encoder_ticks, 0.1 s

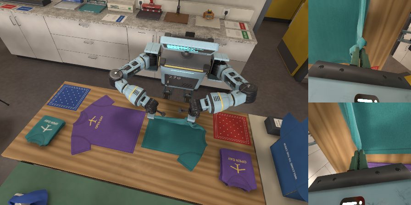R joints 117 38 -101 109 104 -86 -21, 402 -160 849, -34 0 -94, 94 -1 -34, 3. L joints 132 29 -108 106 114 -80 -24, 417 107 908, -27 0 -96, -96 9 27, 5. Torso joints 389. Base. Camera 1175 -28 1865, -66 -11 -74, -20 98 4
3378,2483,894,3285,3228,1075,1810,3,3544,2374,814,3256,3342,1136,1774,5,389,0,0,2048

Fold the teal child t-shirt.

3376,2465,893,3225,3266,1052,1767,0,3522,2347,810,3157,3368,1104,1638,7,388,0,0,2048
